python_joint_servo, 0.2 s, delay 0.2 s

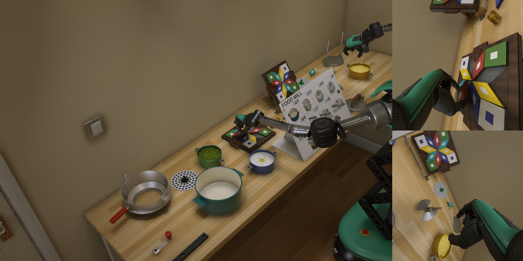R joints 124 63 -100 129 64 -86 42, 475 -228 246, 12 -43 -89, 97 26 0, 28, tips 15 17 124, 15 77 125, 6 44 74, -10 40 66, -21 39 60. L joints 75 63 -75 63 109 -33 -68, 662 462 52, 39 24 -89, -71 70 -13, 17, tips 15 -25 124, 15 -69 126, 6 -45 63, -10 -42 56, -22 -42 51. Torso joints 237. Base. Camera -421 1551 1245, 64 -48 -60, -67 -74 -12
right.servo_j([2.168, 1.103, -1.751, 2.250, 1.112, -1.499, 0.725])
right.gripper.move(0.028)
right.move_thumb(0.015, 0.017, 0.124)
right.move_index(0.015, 0.077, 0.125)
right.move_middle(0.006, 0.044, 0.074)
right.move_ring(-0.010, 0.040, 0.066)
right.move_little(-0.021, 0.039, 0.060)
left.servo_j([1.304, 1.092, -1.318, 1.098, 1.899, -0.583, -1.180])
left.gripper.move(0.017)
left.move_thumb(0.015, -0.025, 0.124)
left.move_index(0.015, -0.069, 0.126)
left.move_middle(0.006, -0.045, 0.063)
left.move_ring(-0.010, -0.042, 0.056)
left.move_little(-0.022, -0.042, 0.051)
torso.move(0.237)
base.move(0.000, 0.000, 0.000)

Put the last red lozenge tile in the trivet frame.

left.servo_j([1.268, 1.085, -1.293, 1.078, 1.940, -0.564, -1.235])
left.gripper.move(0.002)
left.move_thumb(0.016, -0.039, 0.121)
left.move_index(0.017, -0.054, 0.122)
